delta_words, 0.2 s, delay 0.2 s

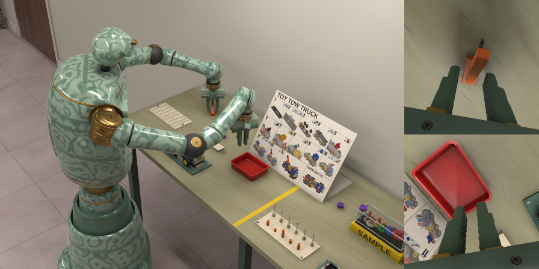R 159 1259 1698, 0 100 -1, -95 0 -33, 14. L 47 1376 2130, -1 100 0, 100 1 -3, 30. Base. Camera 1410, 0 58 81, 100 0 0

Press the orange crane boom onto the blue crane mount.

R right 0 L right 1 down 18 close 2 B500500500
